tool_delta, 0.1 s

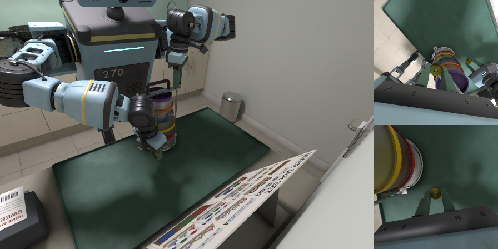R -70 499 484, 16 97 18, 75 0 -66, 27. L -10 304 676, 0 100 0, -20 0 -98, 27. Base. Camera 572, 5 59 80, 100 -9 0

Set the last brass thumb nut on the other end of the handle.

R500503449500500500473 L500500499500500500473
